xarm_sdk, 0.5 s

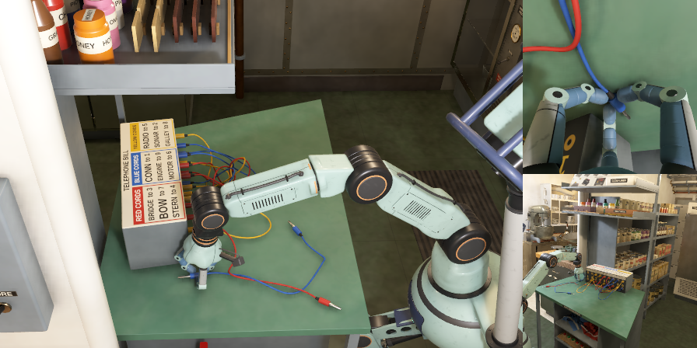R 636 86 1, 15 -9 -98, 79 61 7, 14, tips 0 -11 133, 16 10 132, -14 8 133. Base. Camera 534 1001 1112, -4 -76 -65, -100 4 2
arm.set_servo_cartesian([636.3, 86.2, 0.7, 176.1, 9.3, 126.9])
arm.set_gripper_position(86)
arm.move_thumb(0.0, -10.9, 132.8)
arm.move_index(16.0, 9.6, 131.6)
arm.move_middle(-14.1, 7.6, 132.9)
base.move(0.0, 0.0, 0.0)

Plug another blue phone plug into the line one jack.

arm.set_servo_cartesian([636.6, 86.3, -2.0, 176.3, 9.3, 126.9])
arm.set_gripper_position(0)
arm.move_thumb(0.0, 0.3, 123.4)
arm.move_index(-1.2, -0.5, 119.4)
arm.move_middle(4.1, -2.3, 119.2)
base.move(0.1, 0.0, 0.0)
